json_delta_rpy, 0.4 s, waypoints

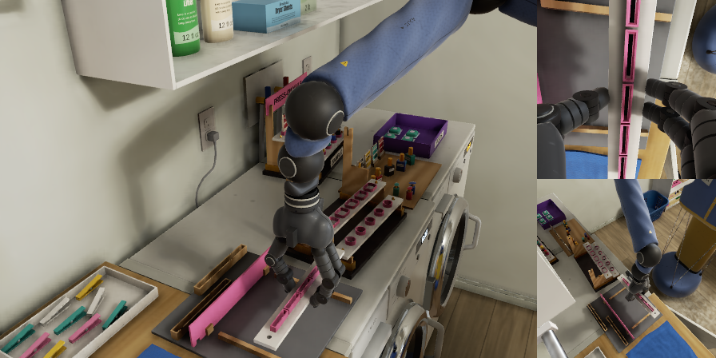R 794 146 96, -2 0 -100, -100 -4 2, 36, tips 0 -30 176, 15 29 178, -15 29 178. Camera 431 815 720, 48 -75 -46, -85 -53 -4

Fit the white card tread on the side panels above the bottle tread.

{"arm": {"position": {"x": 3.6, "y": -142.4, "z": 65.8}, "rotation": {"roll": -0.1, "pitch": 0.5, "yaw": -2.7}, "grip": 0.14, "thumb": {"thumb_x": 0.0, "thumb_y": 23.3, "thumb_z": -8.5}, "index": {"index_x": 0.0, "index_y": -17.4, "index_z": -5.1}, "middle": {"middle_x": 0.0, "middle_y": -17.4, "middle_z": -5.1}}}
